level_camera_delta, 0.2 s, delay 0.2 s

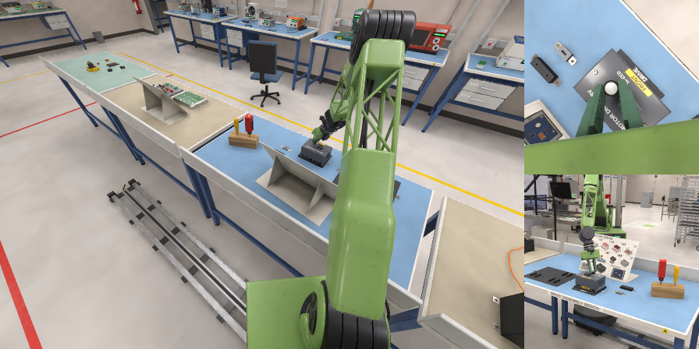R 320 743 957, -17 89 42, 93 0 37, 23. Base. Camera 852, 0 74 68, 100 0 0

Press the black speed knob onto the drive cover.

R499507500500500500477 B500500500
